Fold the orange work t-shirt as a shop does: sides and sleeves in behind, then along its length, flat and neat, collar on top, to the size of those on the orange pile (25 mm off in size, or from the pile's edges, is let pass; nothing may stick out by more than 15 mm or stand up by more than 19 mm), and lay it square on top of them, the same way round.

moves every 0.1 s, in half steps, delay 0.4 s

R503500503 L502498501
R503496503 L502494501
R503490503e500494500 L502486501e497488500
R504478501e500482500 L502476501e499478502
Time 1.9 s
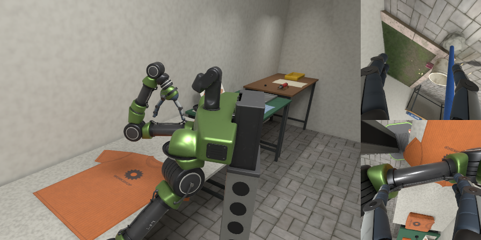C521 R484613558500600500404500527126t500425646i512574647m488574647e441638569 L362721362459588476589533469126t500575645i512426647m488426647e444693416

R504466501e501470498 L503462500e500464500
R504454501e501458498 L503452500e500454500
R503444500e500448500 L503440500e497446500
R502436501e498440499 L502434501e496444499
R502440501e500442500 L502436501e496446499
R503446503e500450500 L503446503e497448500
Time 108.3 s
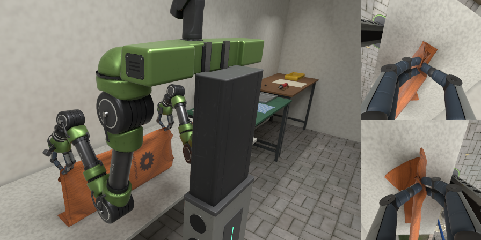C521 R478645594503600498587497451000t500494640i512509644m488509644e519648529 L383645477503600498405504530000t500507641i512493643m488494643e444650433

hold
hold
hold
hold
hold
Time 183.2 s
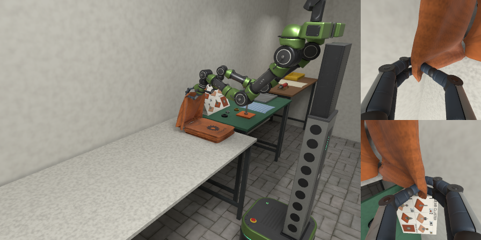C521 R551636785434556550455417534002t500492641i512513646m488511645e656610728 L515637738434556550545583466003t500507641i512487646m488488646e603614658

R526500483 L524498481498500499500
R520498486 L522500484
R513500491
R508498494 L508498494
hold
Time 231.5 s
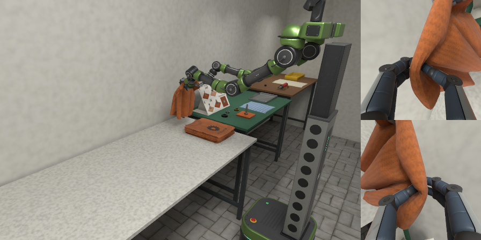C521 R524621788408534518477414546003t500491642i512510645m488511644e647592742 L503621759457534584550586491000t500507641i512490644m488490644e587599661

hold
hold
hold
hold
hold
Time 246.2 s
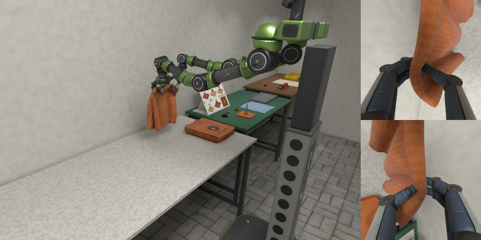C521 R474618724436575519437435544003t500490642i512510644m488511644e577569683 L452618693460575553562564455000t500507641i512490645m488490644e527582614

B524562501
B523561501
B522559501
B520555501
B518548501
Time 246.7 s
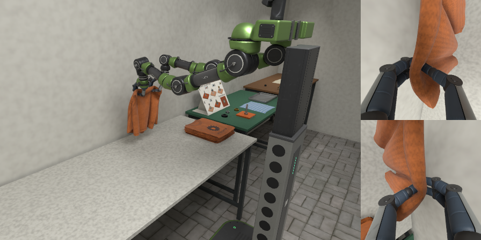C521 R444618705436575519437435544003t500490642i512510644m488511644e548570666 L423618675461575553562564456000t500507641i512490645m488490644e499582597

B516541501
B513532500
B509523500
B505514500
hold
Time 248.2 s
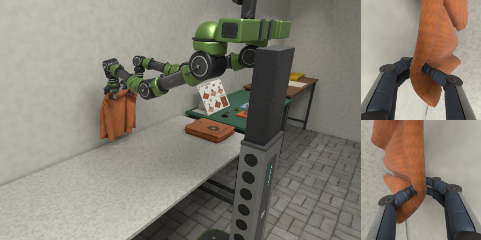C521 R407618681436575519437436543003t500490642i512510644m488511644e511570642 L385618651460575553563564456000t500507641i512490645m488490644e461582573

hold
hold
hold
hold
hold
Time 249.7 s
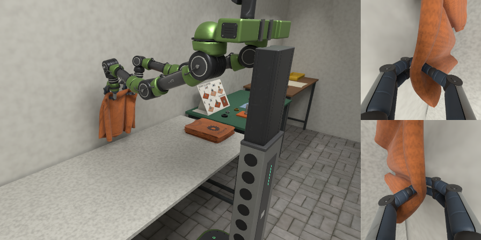C521 R406618681436575519437436543003t500490642i512510644m488511644e511570642 L385618651460575553563564456000t500507641i512490645m488490644e461583573

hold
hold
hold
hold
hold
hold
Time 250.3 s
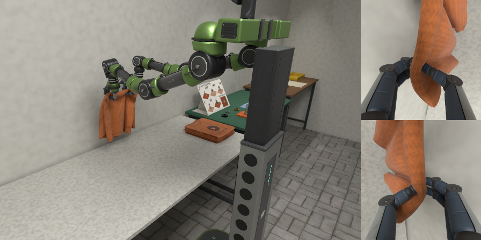C521 R406618681436575519437436543003t500490642i512510644m488511644e511570642 L385618651460575553563564456000t500507641i512490645m488490644e461583573

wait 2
R507498498 L504498498
R510502501502502501500 L506502502502500501500
R513508506503504503500 L509508508503502503500
R518516513503504505500 L513514516505502507500
R518518519506504508500 L513520522506504508500
R520524523506504508500 L513524527506504511500
R520526525508506509500 L514526530508506509500
R520526525506506511500 L515526529508506509500
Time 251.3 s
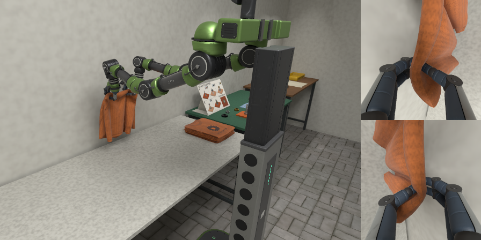C521 R407620682436574521439434544003t500490642i512510644m488511644e512573642 L386620652460574554561566456000t500507641i512490645m488490644e462584573

R520524523506506511500 L513526527506504508500
R517520520506504508500 L512520523506504508500
R515518516505504507500 L511518518505502507500
R516524506 L515524505
R521534494 L519534493
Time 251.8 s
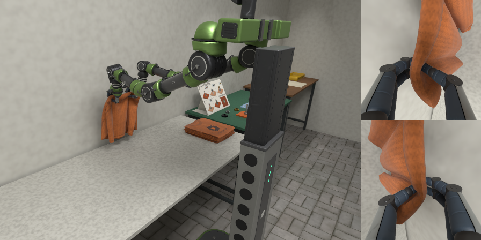C521 R410625687432569526444429543003t500490642i512510644m488511644e516582642 L388625658457569559556571458000t500507641i512490645m488490644e465587574

R526540485500500500500 L526542485500500500500
R530544481 L528542482498500499500
R534540476500500497500 L534540476
R538536472498500496500 L538536472497500497500
R544532467497500495500 L544532467497500495500
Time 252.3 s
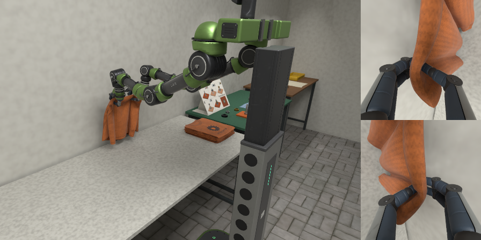C521 R413631690430566529448426542003t500490642i512510644m488511644e520589642 L390631661456566561553574459000t500507641i512490645m488490644e468590574

R551528462495500496500 L548528462497500495500
R554528459494500495500 L554526459497500495500
R555528458495500493500 L555528458494500495500
R554532459495500493500 L554532459494502495500
R552538461497500495500 L551538459497502495500
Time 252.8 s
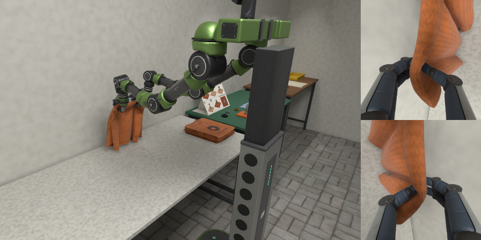C521 R422640684432568528445428543003t500490642i512510644m488511644e527602637 L398640655458568560555572457000t500507641i512490645m488490644e474602569

R551544462495500496500 L550546461497500495500
R550550461495498496500 L550550461497500495500
R548552462495498496500 L550554464497500495500
R548556462495498496500 L548556462497502495500
R548558462 L547558464
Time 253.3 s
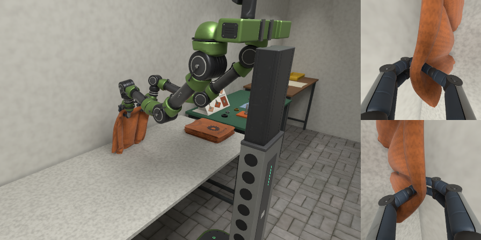C521 R431646676435571526443431545003t500490642i512510644m488511644e534610633 L408646647460571558557569455000t500507641i512490645m488490644e480610563

R548560462497500497500 L547558464498502496500
R547560464497500497500 L547560464498500496500
R547558464497498497500 L548560462498500496500
R547560464497498497500 L548560462498500496500
R547560464496498499500 L547560464498502496500
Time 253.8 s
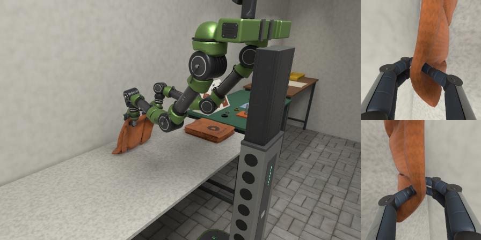C521 R441658668436573523441434547003t500490642i512510644m488511644e544619628 L418658639463574557559566453000t500507641i512490645m488490644e488619556

R547560464496498499500 L546560465
R549560465496498499500 L546558465501502496500
R546558465496498499500 L546558465501502496500
R544558467 L546558465501502496500
R544558467496498499500 L543558466
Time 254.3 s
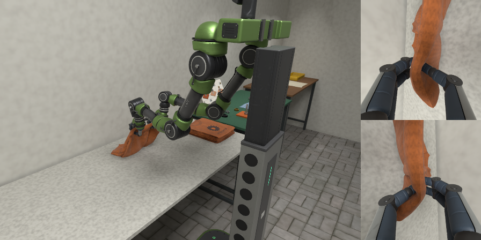C521 R451671661437575520440436548003t500490642i512509644m488511644e553625623 L428672632466575556561563452000t500507641i512490645m488490644e496626548

R544558467 L542556467500502497500
R543554469497498500500 L542556467501502496500
R540552469496498502500 L542554467
R539552470 L540554469503504497500
R539552470496496502500 L539552470
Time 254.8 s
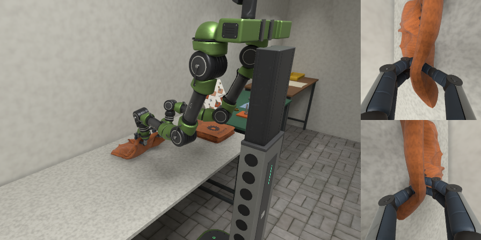C521 R460684654437576517438438549003t500490642i512509644m488511644e563630618 L437684625468576557562562451000t500507641i512490645m488490644e504630540

R538550472497496503500 L536550470504504498500
R536548473497496503500 L535546472504504498500
R536544473496498502500 L535544472
R536538473 L535538472503502497500
R536532473 L536532473
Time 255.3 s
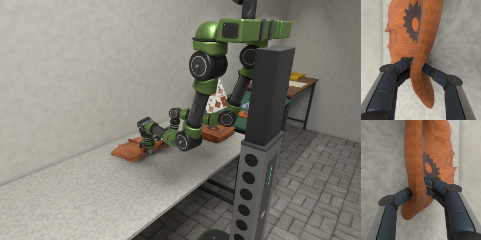C521 R468696647436576514438439549003t500490642i512509644m488511644e571633615 L445696619471576558562561451000t500507641i512490645m488490644e510633534

R535526475 L534526473
R526516483 L524516481
L515508489
hold
hold
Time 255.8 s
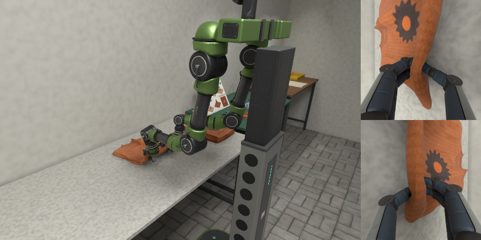C521 R475704642435575512438439549003t500490642i512509644m488511644e578634611 L452705613473575561562561451000t500507641i512490645m488490644e515634528

R501500498
hold
hold
hold
R498500499
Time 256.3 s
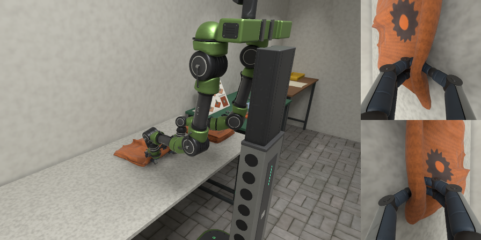C521 R478706640435575512438439549003t500490642i512509644m488511644e581635610 L455706611473575561562562451000t500507641i512490645m488490644e518635526

hold
hold
R500500500
hold
hold
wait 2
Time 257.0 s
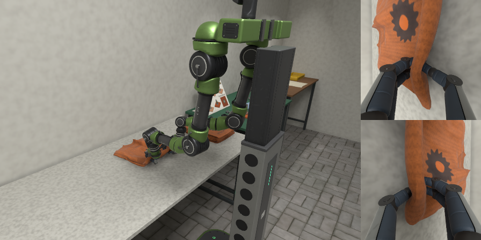C521 R477706640435575512438439549003t500490642i512509644m488511644e581635610 L454706611473575561562561451000t500507641i512490645m488490644e518635526

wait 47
R501498498
R501496498t500521487i500484492m500483492 L501496498t500481489i500517492m500517492
Rt500509496i500494498m500493498 Lt500494497i500507497m500506497
R507494495t500487502i500513502m500512502 L507494495t500515504i500488502m500488502
R513494491t500482503i500518502m500516502 L512494492t500520504i500483502m500483502
R523494483t500480503i500519502m500518502 L522492484t500523504i500481502m500482502
R530492478t500489502i500510501m500510501 L530492478t500512502i500490501m500490501
R534490473t500497500i500503500m500503500 L534492473t500503500m500497500
R535490472i500501500m500501500 L536490473t500500499i500499500m500499500
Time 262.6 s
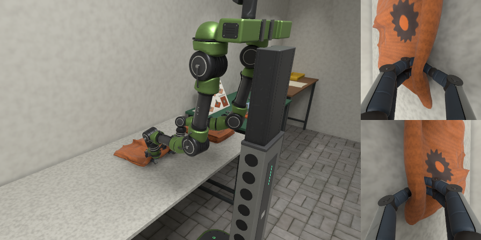C521 R477706640435575512438439549007t500488643i512511645m488512645e581635610 L455706611473575561562561451004t500510642i512489645m488488645e518635526

R532486475 L535486475500498500500
R530480478497504500500 L530480478500494497500
R520472489493510499500 L519474484498488493500t500500501
R511468499487516497500t500499500m500501500 L507468492498484487500t500501501i500499500m500499500
R504462511485520495500 L496462499497480485500
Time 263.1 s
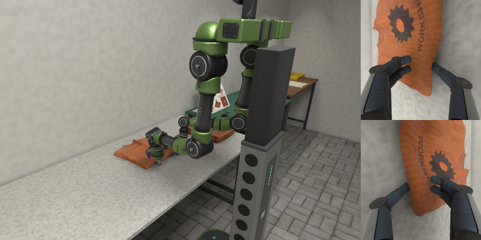C521 R484704635435575512438439549039t500471645i512528646m488528647e589635607 L461704607473575561562562451040t500529645i512472647m488472646e524635519

R503458518484522494500 L487458502499478483500
R500454524484524494500 L485454503499476483500
R502452528484526494500t500499500i500501500 L482452503499476483500
R500450534482526493500 L479450503499474480500
R500450537481526494500m500501500 L475450505499474480500t500501500i500499500m500499500
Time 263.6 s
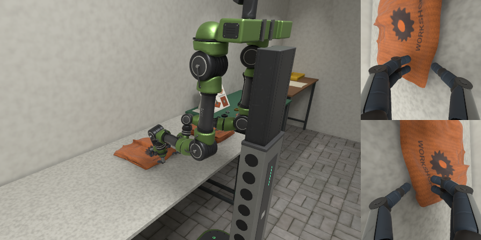C521 R487699634437577513441443557040t500471645i512528647m488528647e591635606 L464699604473577557569557456041t500530646i512472647m488472646e525635518

R499452541481526494500i500501500 L474452506499472480500
R499454541481528494500t500499500i500501500m500501500 L472456508499472480500m500499500
R497460540480528493500 L471462509497472479500
R493466539480528493500 L471466509497472479500
R490474536482530493500 L472474511496470480500
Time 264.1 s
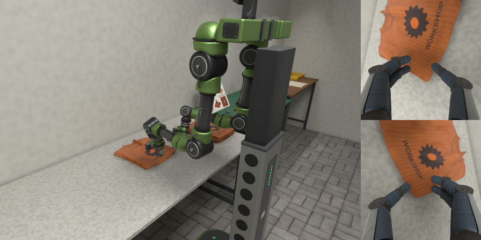C521 R487689640444581514451454574042t500470645i512529647m488529647e588635608 L459689605474581552583546469042t500530646i512471647m488471646e522635522

R488480535485532493500 L472480511496468483500
R490484533487532491500 L473484513495466485500
R487484534488534490500 L473484513493466486500
R484486534488534490500 L471486515493466486500
R483486535488534490500 L470486516493466486500
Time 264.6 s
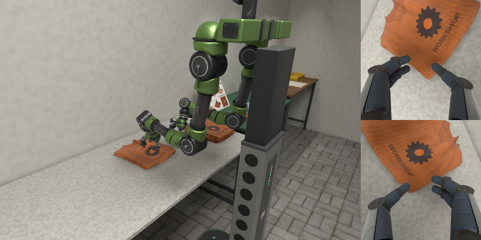C521 R486682649450586513466467588043t500469645i512530647m488530647e581635613 L453682607476586545594533487043t500531646i512471647m488470646e515634527

R483488535488534490500 L469486518493466486500
R481488537488534490500 L466488518493466486500
R479486537489534491500 L466488518493466486500
R479488537489532491500 L465488520495466488500
R477488536488532492500 L466488521495468488500
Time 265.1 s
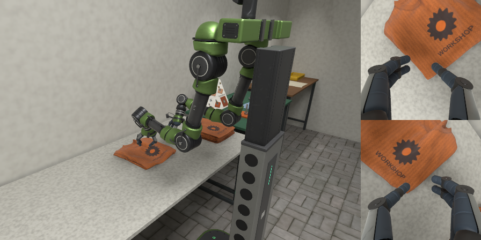C521 R483679657460590515487478597043t500469645i512530647m488530647e575633617 L447679610476591534597522510043t500531646i512470647m488470646e508633533

R476490537487532491500 L466490521495468488500
R476490537488532490500 L463490521493468486500
R476492537489532491500 L463492521493468486500
R474492536489532491500 L462492523495468488500
R473492535489532491500 L463492524495470488500
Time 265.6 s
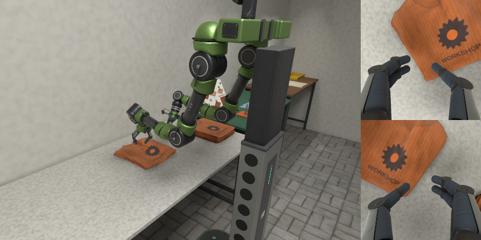C521 R478677665471594515509487599043t500469645i512530647m488530647e567630624 L439677614478595524593513533043t500531646i512470647m488470646e501630539

R473492535489530491500 L463492524495470488500
R473494535491530492500 L463492524495470488500
R473494535491528492500 L465494522494472489500
R473494532490528494500 L465496522495472490500
R473494532490526494500 L468496522495474490500
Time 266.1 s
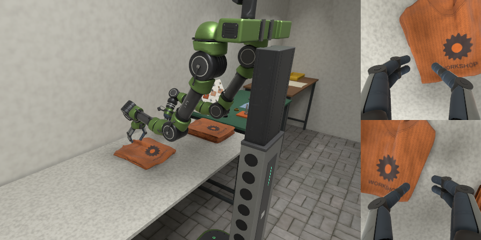C521 R473675673481597513532494595043t500469645i512530647m488530647e559626631 L431675619483597515584507553043t500531646i512470647m488470646e492625545

R472496529492524493500 L468496522495474490500
R474496527492524493500 L468496522497476492500
R476496524494522495500 L470496519497478492500
R483496517495516496500 L481496513
L492496506
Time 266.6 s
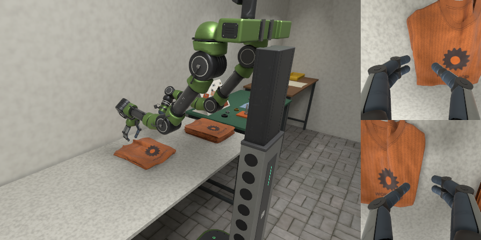C521 R467675680489599508551499586043t500469645i512530647m488530647e551620638 L423675624489599508572502569043t500531646i512470647m488470646e484619552

hold
hold
hold
B503500500
B512500500
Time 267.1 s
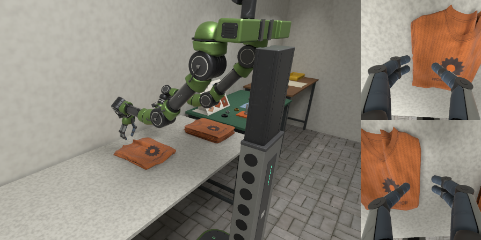C521 R462674685494600505562500578043t500469645i512530647m488530647e545614642 L418675627494600504562501578043t500531646i512470647m488470646e478613556

R500500500 B524500500
B533500500
B538500500
B538500500
B532500500
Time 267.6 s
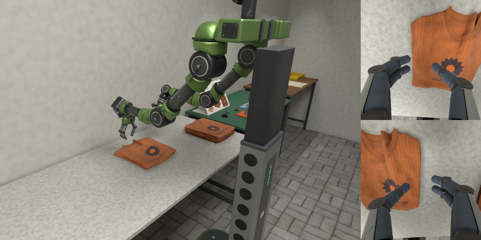C521 R461674685494600505562500578043t500469645i512530647m488530647e544614644 L417674628493600504562501578043t500531646i512470647m488470646e476613558

B520500500
hold
hold
hold
L501498498
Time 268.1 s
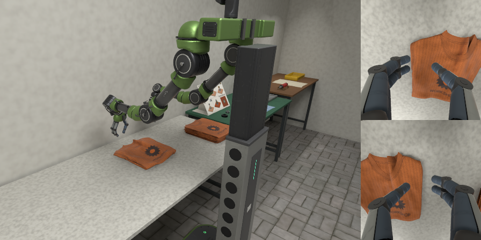C521 R445675698495600504562500578043t500469645i512530647m488530647e529614655 L401675641494600504562501578043t500531646i512470647m488470646e462613569

hold
hold
hold
hold
hold
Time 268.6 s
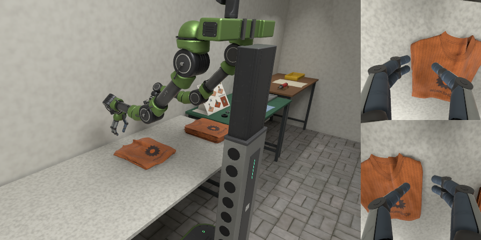C521 R446674697494600505562500578043t500469645i512530647m488530647e528614656 L402674640493600504562501578043t500531646i512470647m488470646e461613570

hold
hold
hold
hold
R501500498 L501500498
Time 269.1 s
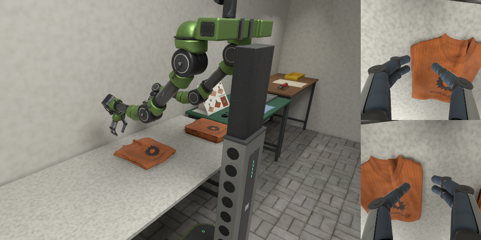C521 R445674698494600505562500578043t500469645i512530647m488530647e528614656 L400674641494600504562501578043t500531646i512470647m488470646e461613570

R503508497e497508503 L503508497e497508503
R504524495e497524503 L503524497e497524503
R503544497e495538503 L503544497e495538503
R501560498e493546505 L501560498e493544505
R500564500e493548505 L500562500e495548503
